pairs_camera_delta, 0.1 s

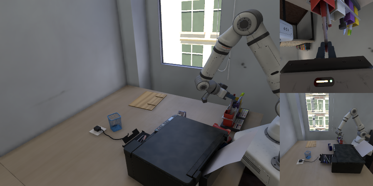R 536 23 1193, 88 35 31, -16 -41 90, 9. Base. Camera 785, -9 -90 -43

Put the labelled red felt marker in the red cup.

position x=+1 y=+27 z=+12 rotation rx=+0.0 ry=-0.1 rz=+0.1 grip=-3 | base forward=+0 left=+0 turn_left=+0.0
